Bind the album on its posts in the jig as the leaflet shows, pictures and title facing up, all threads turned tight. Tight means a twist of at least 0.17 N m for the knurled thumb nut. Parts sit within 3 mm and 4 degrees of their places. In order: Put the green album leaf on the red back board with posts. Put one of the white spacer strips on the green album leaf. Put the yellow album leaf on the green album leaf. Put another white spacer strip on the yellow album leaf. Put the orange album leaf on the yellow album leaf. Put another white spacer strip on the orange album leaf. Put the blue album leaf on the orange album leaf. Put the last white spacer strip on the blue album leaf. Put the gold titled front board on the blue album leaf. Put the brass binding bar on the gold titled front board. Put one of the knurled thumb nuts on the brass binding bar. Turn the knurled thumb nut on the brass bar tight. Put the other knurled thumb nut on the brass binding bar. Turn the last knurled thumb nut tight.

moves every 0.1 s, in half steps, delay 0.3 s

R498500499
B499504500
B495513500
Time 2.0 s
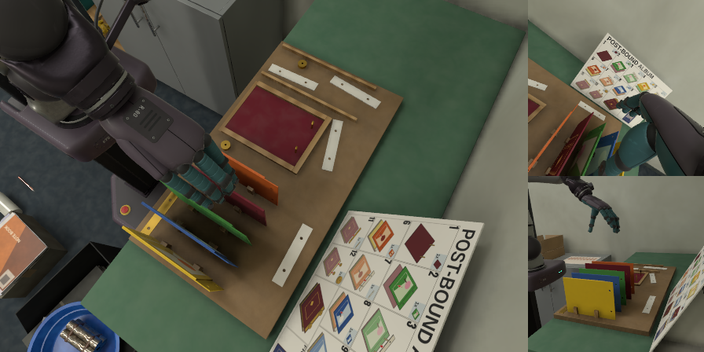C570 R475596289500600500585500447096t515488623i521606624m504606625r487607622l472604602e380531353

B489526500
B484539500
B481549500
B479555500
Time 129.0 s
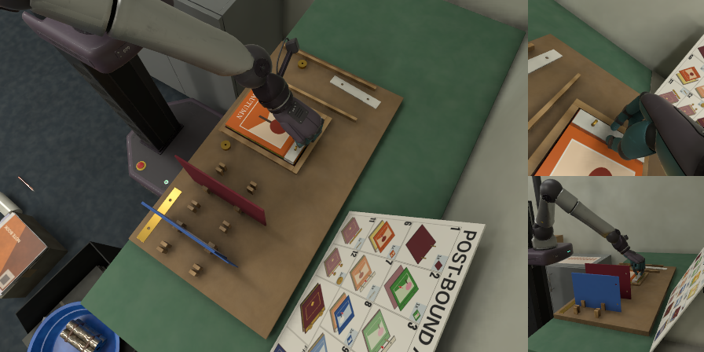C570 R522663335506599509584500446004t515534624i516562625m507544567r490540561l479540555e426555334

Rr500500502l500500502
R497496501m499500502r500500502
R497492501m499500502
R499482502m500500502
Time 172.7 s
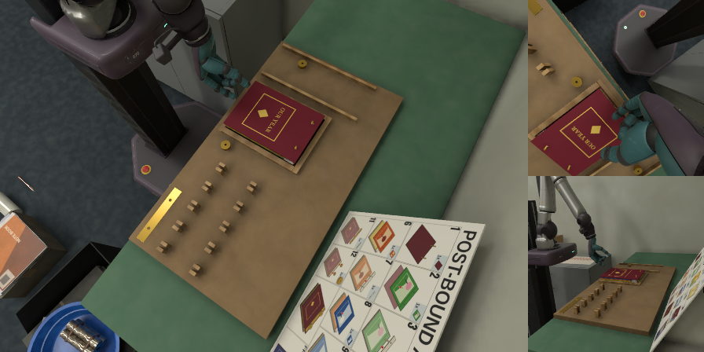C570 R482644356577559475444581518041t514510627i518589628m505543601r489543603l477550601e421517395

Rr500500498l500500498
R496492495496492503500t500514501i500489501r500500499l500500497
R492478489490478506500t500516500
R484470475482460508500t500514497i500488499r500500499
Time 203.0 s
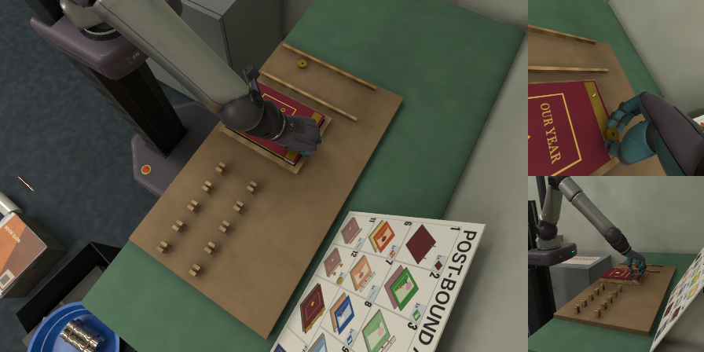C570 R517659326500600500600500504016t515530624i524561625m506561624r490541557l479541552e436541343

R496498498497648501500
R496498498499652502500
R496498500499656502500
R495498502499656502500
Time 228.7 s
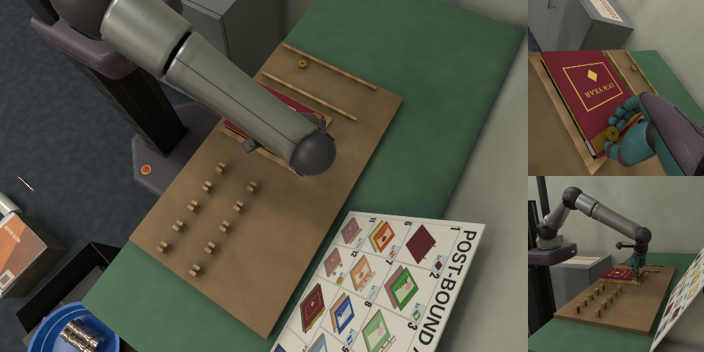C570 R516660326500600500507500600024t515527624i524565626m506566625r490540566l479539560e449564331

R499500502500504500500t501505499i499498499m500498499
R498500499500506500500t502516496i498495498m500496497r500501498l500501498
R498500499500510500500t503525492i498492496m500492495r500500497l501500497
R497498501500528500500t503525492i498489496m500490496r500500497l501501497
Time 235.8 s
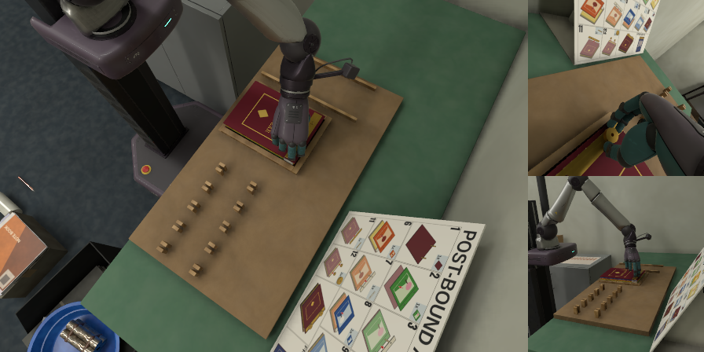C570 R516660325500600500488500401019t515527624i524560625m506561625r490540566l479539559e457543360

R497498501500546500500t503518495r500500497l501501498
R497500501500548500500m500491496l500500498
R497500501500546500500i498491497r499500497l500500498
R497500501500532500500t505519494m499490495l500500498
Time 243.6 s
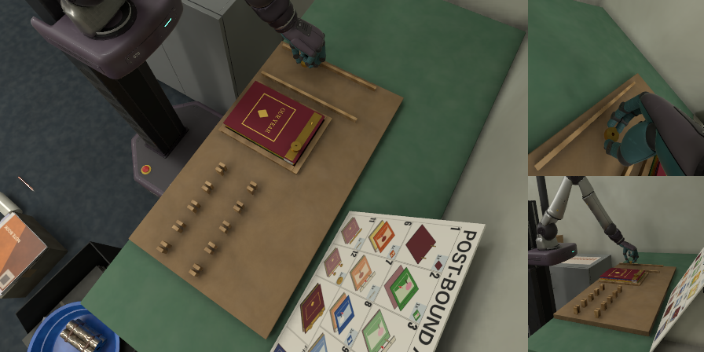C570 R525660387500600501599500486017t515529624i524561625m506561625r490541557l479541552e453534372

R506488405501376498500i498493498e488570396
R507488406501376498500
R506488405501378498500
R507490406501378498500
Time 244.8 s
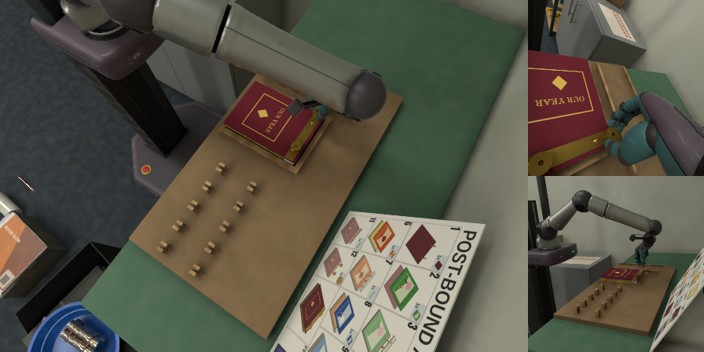C570 R529655346501600500474500596016t515530624i524561625m506561625r490542556l478541551e459568337

Rt500510498i499495499m500494498
hold
hold
Rt500511497
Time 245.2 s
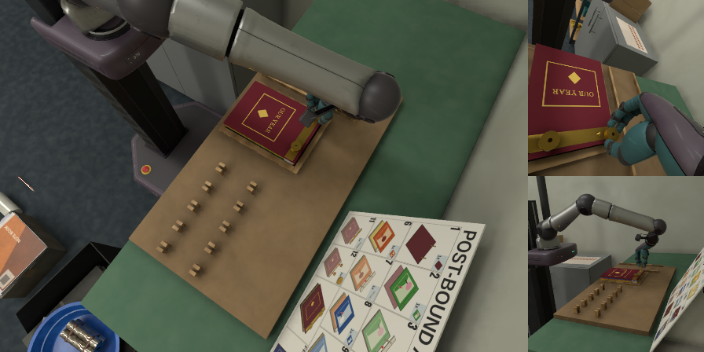C570 R529654343500600500463500593016t515529624i524561625m506561625r490543556l478541551e463572339

hold
hold
R496500503
hold
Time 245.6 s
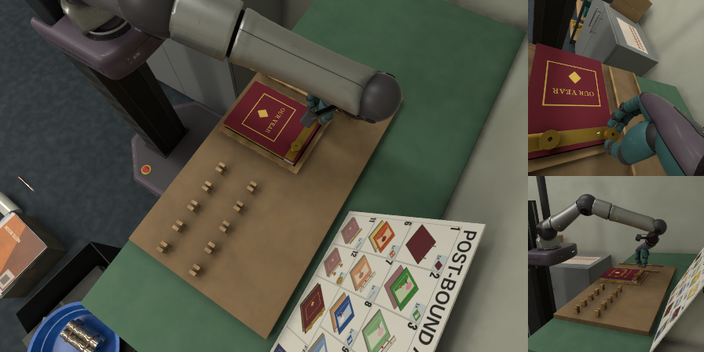C570 R530655343500600500462500593017t515529624i524561625m506561625r490543556l478541551e463572339

hold
hold
R488506496
R479512493
R477516492
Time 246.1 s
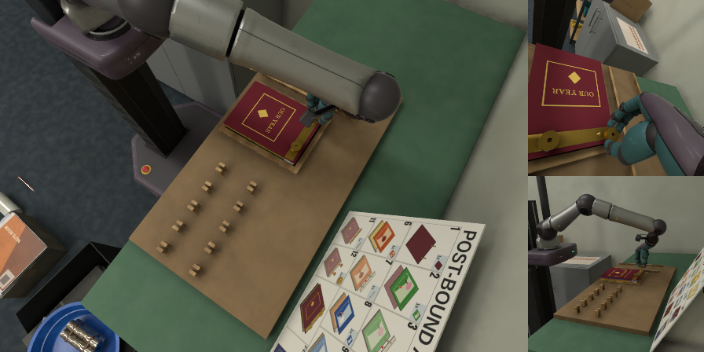C570 R529655344500600500462500593017t515529624i524561625m506561625r490543556l478541551e463572339

R484516496
R492514498
R497514501
R497510501
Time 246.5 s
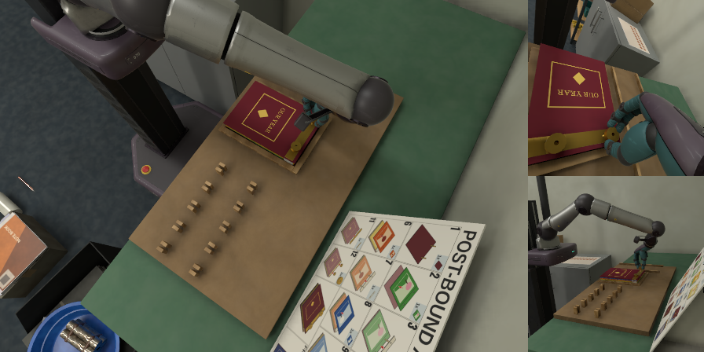C570 R527657343500600500462500593017t515529624i524561625m506561625r490543556l478541551e462572338

hold
Rt500512496
Rt500511497
hold
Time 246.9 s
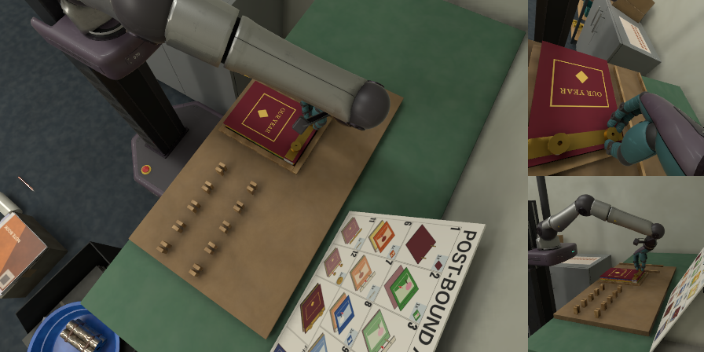C570 R526659343500600500462500593017t515529624i524561625m506561625r490543556l478541551e462573337

Rt500512497i499495498
R499500502500526500500t501517495i499493497m500491496
R499500502500570500500t500515496m500492497
R500500500500612500500t500514496i499494498m499493497
R500498500500638500500
R500498500500648500500i499495499e412410494
R500498500501652498500m500494498
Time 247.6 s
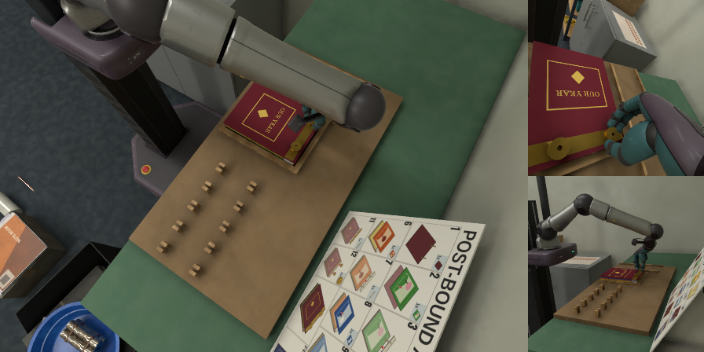C570 R527659343500600500475500597016t514529624i524560625m507560625r490543556l478541551e459571336

R500498500501652498500
R499498497499652497500t502516495i498494498m500493497
R499500497498650499500t502518495i498493498m500492497
R499500497498646499500t503520494i498493497m500491496
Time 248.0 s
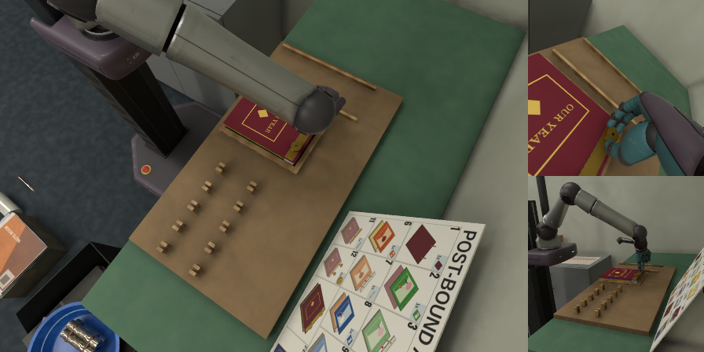C570 R527659343499600500551501586016t514529624i524560625m506560625r490543556l478541551e446557334

R498500499498634499500
R496500498498612499500i499492497
R496498498496592498500e566464635
R498498499496580498500e566478638
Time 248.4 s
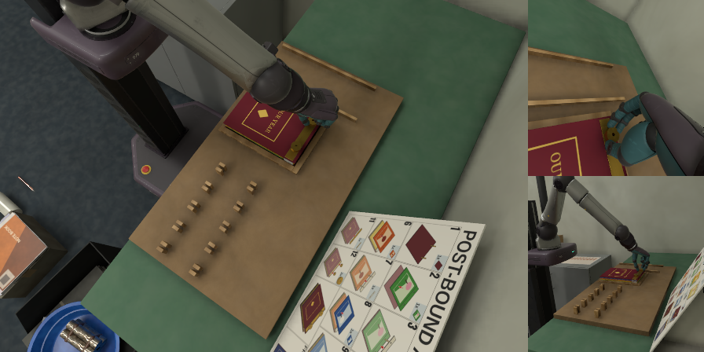C570 R527659343499600501598501518016t514529624i524560625m506560625r490543556l478541551e441543344

R498498499498574499500e568490643
R498498499498568499500e560500632
R501498498498562499500e541504588
R498498499497560501500t502517494
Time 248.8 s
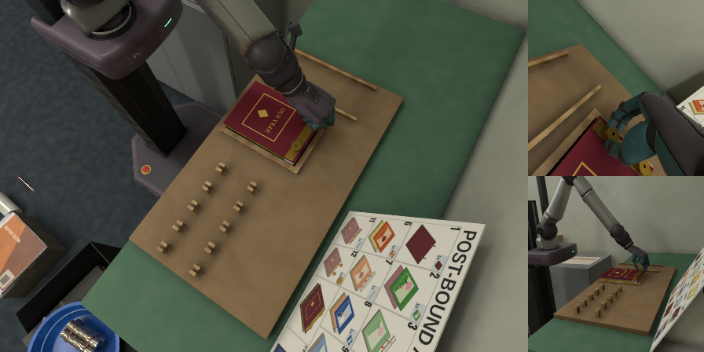C570 R527659343500600501592500460016t514530624i525560625m506561625r490543556l478541551e451536365

R498498499499560502500t502517495i498493498
R498498499499566502500t502519494i498492497
R498498499500590500500
R498498499500618500500t502519494
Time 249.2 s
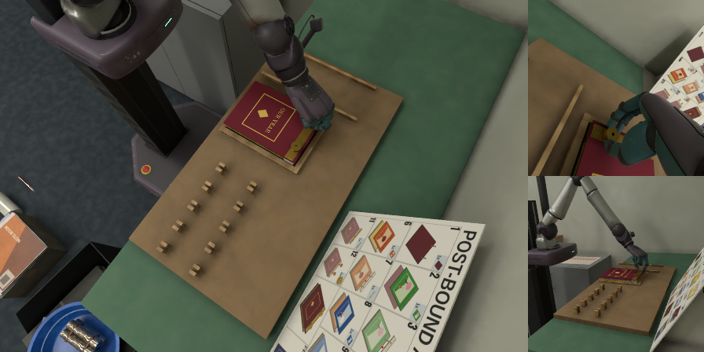C570 R527659342501600500571499429016t514529624i525560625m506560625r490543556l478541551e459536381

R496498498500638500500e558552511
R496498500500648500500
R497498501500650500500
R496500503500652500500e561588458
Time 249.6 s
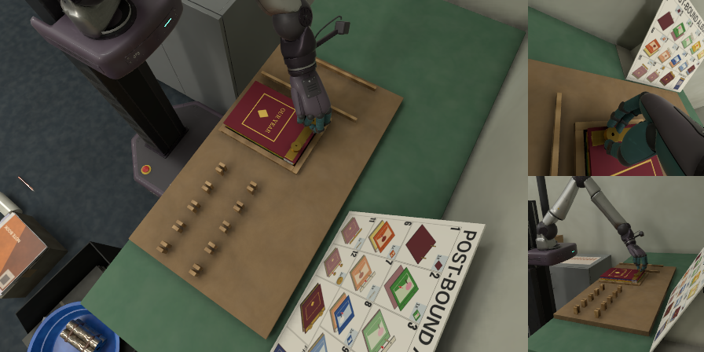C570 R527659342500600500531499405016t515529624i524560625m506560625r490543556l478541551e462538383

R498500504502652501500e549598413
R496498503503642499500e531598383
R497498501502600501500
hold
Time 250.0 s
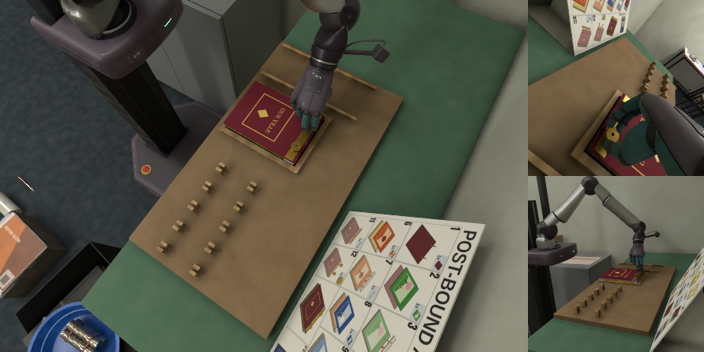C570 R527659342500600499450499414016t515529624i524560625m506560625r490543556l478541551e472549382

R498498499500520500500
hold
hold
Ri498492498
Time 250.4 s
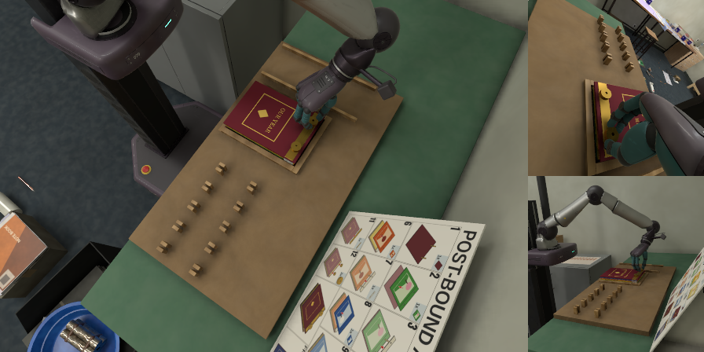C570 R527659342500600500409499460016t515530624i524561625m506560625r490543556l478541551e476561368

Rt501509498i499496499m500496498
R499498497500496500500t500499500i500500499m500501500
R499498497500494500500t500498500i500502500m500502500
R499498497501484498500t500496500i500504500m500504500
R499498497499446497500i500504500m500504500
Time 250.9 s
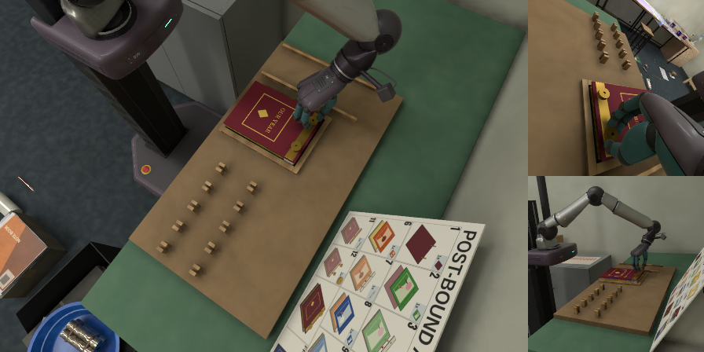C570 R526659343500600500407500462017t515529624i524561625m506560625r490543556l478541551e476562367

R499498497499404497500t500498500
R500496500500370500500i500502500m500504500r500499501l500499501
R499496502500356500500r500500503l500499504
R500496500500350500500i499502500r500499504l500499503
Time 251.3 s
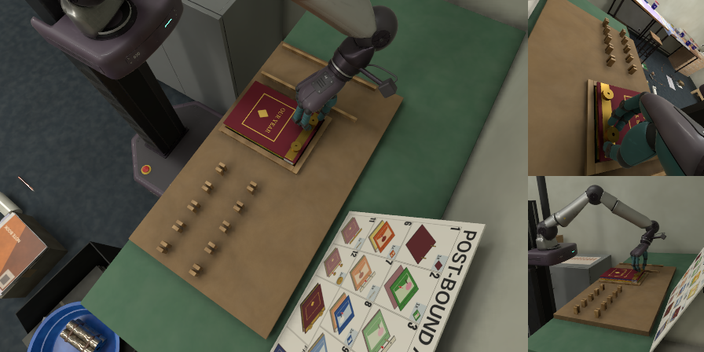C570 R527659342500600500415500447025t515525624i525565625m506565625r490543556l478541551e476561367

R499498502500350500500l501499505
R499498502498348499500r500497504l501499504
R496498503498348499500i500500501r500498504l501499504
R495498504500348500500t499501500l500500502
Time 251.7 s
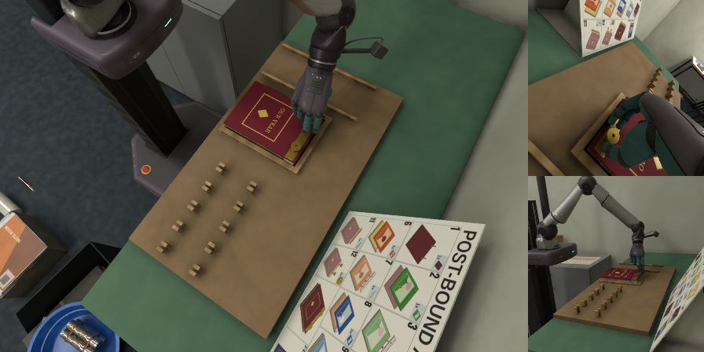C570 R527659342500600500478500402028t515525624i524567625m506568625r490542560l478540554e467548369

R494498503500350500500r500500502
R494498503500350500500t499502500r500500502
R494500503502350501500
R492500502502348501500
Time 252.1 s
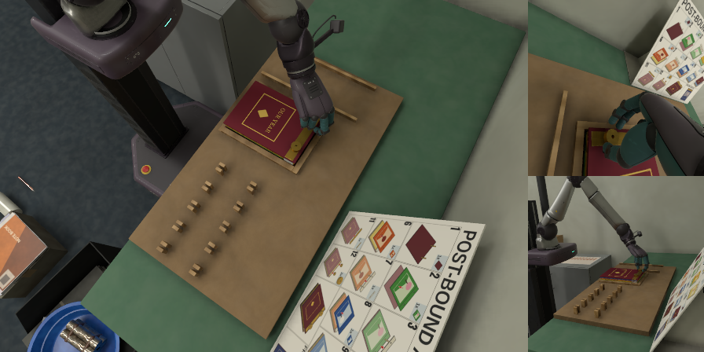C570 R528659342500600499559500419029t515524624i524568626m506568625r490540564l479539559e456538366

R493498501502348501500t499503500e479534425
R492498498501348498500t500502500
R491498495501350498500e521558441
R492498493500350500500
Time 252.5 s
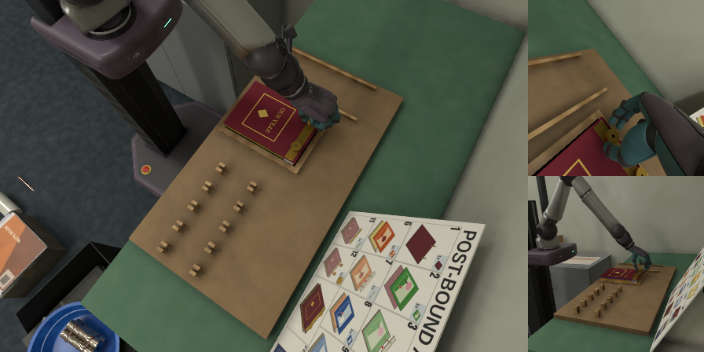C570 R528659343499600499600501491028t515525625i524568626m506568625r490540566l479539559e448537358

R494498494502350501500t499502499
R493500496501350503500
R496500495501350503500
R496500495501350503500
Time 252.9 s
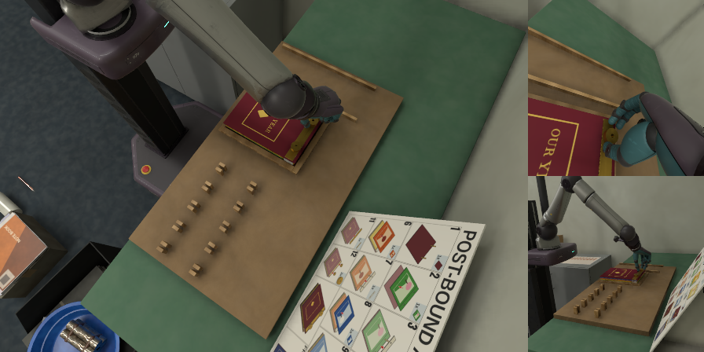C570 R527659343501600499573500569028t515525625i524568626m506568625r490540566l479539559e449545347

R497498496501358503500t500499500
R497498496501398503500
R498498499501442503500
R496498498
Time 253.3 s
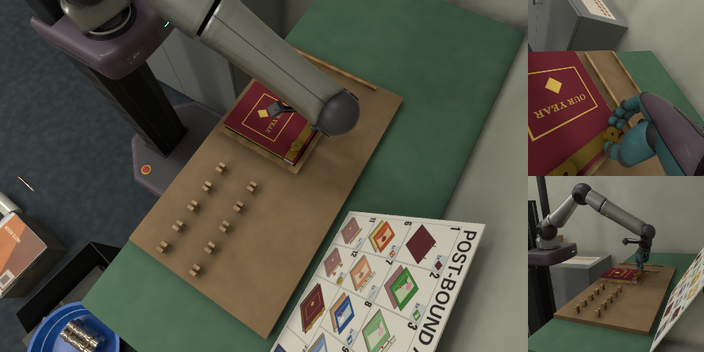C570 R527659343501600499496501600027t514526624i524568626m506568625r490540566l479539559e460560343

Rl500500501
hold
hold
R498500499499502497500t501504501i500494500m500495500
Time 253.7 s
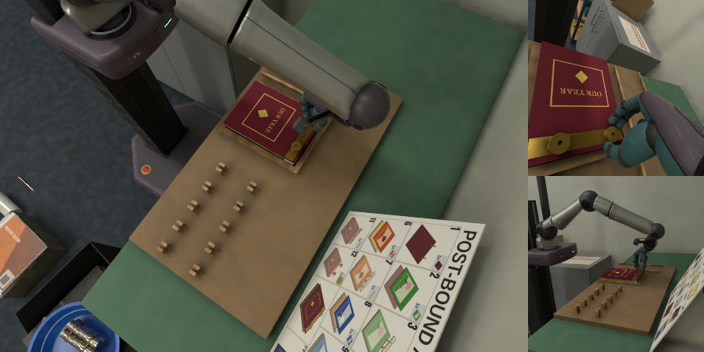C570 R527659343500600500462500593028t514526624i524568626m506568625r490540566l479539559e467568345

R497500501
Rt500505500i500493500m500495500
R497498501500502500500t500506500i500498500m500495500
R498498499500504500500t500501499m500495500
Rt501506498i499495498m500498499e503500506
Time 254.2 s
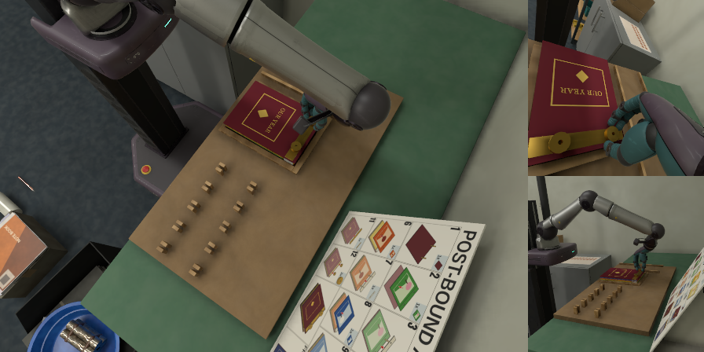C570 R527659342500600500463500593021t515528625i524564626m506565625r490540566l478539560e467568345

R498500499500506500500t501513496i498491497m500495497r500501498l501500498
R497500501500510500500t502520494i498488496m499492496r500500497
R497498501500528500500t502520494i498488496m499491496l501500497
R497498501500552500500r500500497
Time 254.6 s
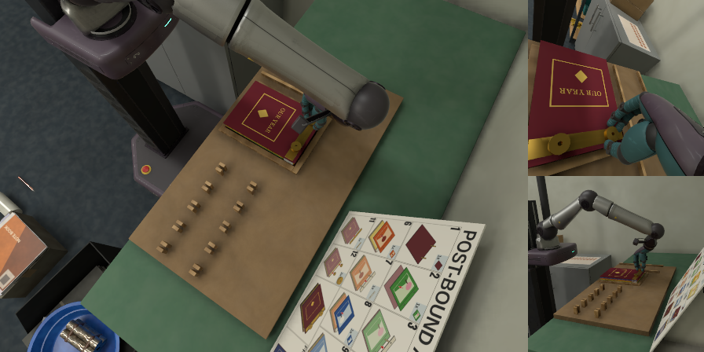C570 R527659342500600500464500593019t515529625i524563626m506562626r490540566l478539560e467567345

R499498502501590498500t503520493r500500497l500500497
R499498502501622498500r500500497
R499498502501644498500r500500497l500500498
R500498500501654498500r500500497l500501498e426408515
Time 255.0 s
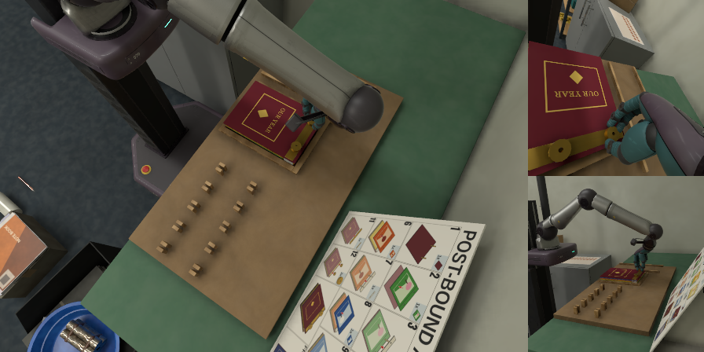C570 R527659342500600499477500597016t514531624i524561626m506561625r491540562l479539557e465565345

R500498500501656498500
R500498500501658498500m500493497r499501498l500501498
R498498499501658498500
R496498498498658499500
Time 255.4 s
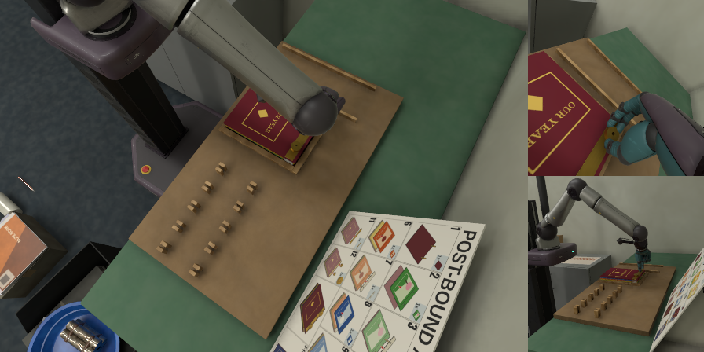C570 R527659343500600500548500588016t515530624i524561625m506561625r491540559l479540554e453553344

R496498498498658499500t502521493r500502499l500501499
R497498496498656499500e521472566
R497498496498656499500
R497498496498656499500e558504565
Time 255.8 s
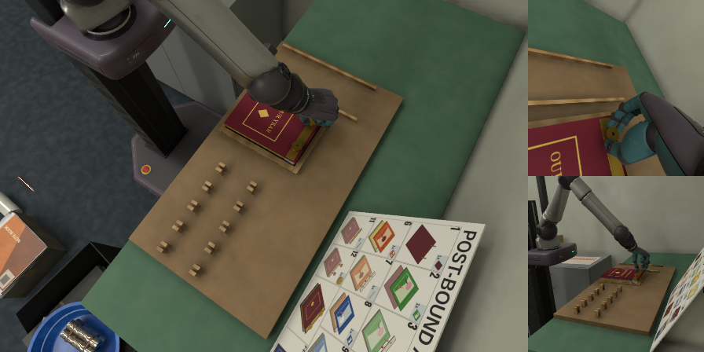C570 R527659343500600501598500517016t515530624i524561625m506561625r490541557l478541552e446541351

R496498498499658502500
R496498498499658502500
R496498500499658502500
R496498500499658502500
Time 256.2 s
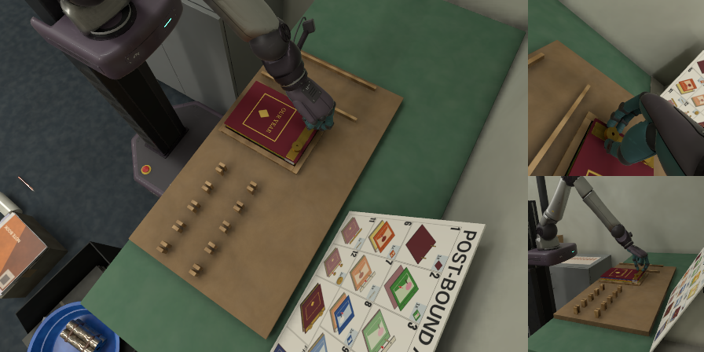C570 R527659342501600501576499435016t515530624i524561625m506560625r490542556l478542551e451537361

R496498500500658500500
R497498501502656501500
R497498501502656501500
R497498501502648501500
